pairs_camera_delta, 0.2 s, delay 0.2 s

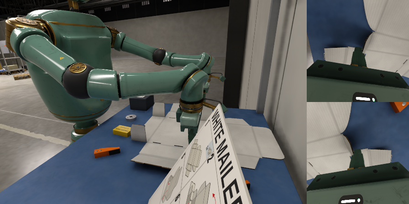R 126 128 565, 11 90 42, -35 43 -83, 0. L 246 17 865, 3 97 23, -36 22 -91, 0. Base. Camera 377, -6 -94 -33

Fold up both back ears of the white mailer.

R: position x=+21 y=-10 z=+53 rotation rx=+10.7 ry=+0.6 rz=-3.9 | L: position x=-19 y=+28 z=-47 rotation rx=-10.2 ry=-0.7 rz=+3.9
